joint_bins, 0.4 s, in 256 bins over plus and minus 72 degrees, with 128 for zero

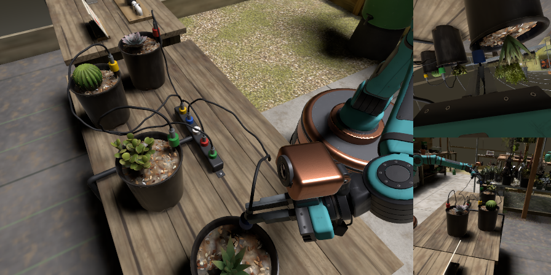R joints -30 26 75 -68 55 87, 982 331 241, 82 -40 -41, 44 90 0, 12. Camera 1134 459 685, -27 -57 -78, -90 44 -1

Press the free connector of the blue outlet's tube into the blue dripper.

128 129 129 131 127 127 0
